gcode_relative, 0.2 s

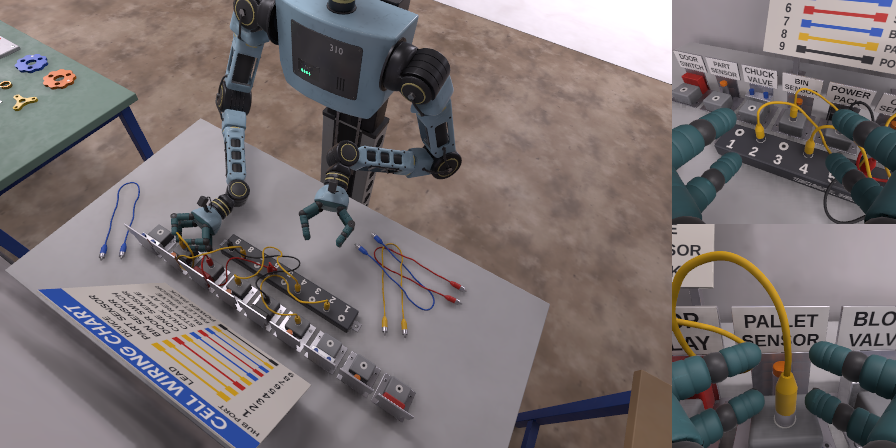R 599 -140 71, 100 -8 0, -8 -100 2, 28, tips 19 -21 109, 19 23 109, -19 22 109, -19 -21 109. L 428 204 183, 88 31 -35, 33 -94 0, 64, tips 19 40 123, 19 -40 123, -19 -40 124, -19 40 124. Base. Camera 807 419 930, -49 -24 -84, -52 85 6

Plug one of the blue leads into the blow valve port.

T1 G91 G1 X-12.1 Y0.7 Z1.9 A0.0 B0.0 C0.0 S25.9
T1 M100 (index) 0.0 -1.2 0.2
T1 M100 (middle) 0.0 -1.0 0.5
T2 G91 G1 X0.0 Y0.0 Z0.0 A0.0 B0.0 C0.0 S63.7
